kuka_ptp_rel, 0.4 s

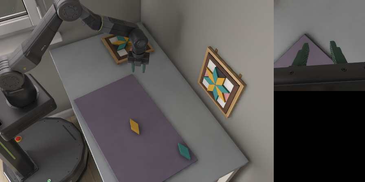R joints 21 57 64 0 60 -61, 611 -285 63, 0 1 -100, 64 -77 -1, 46. Torso joints 433. Base. Camera -61 -997 1169, 41 44 -80, 73 -68 0

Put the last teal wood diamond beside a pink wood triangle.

PTP_REL {A1 10.09, A2 3.31, A3 -7.11, A4 -0.04, A5 3.76, A6 -15.41}
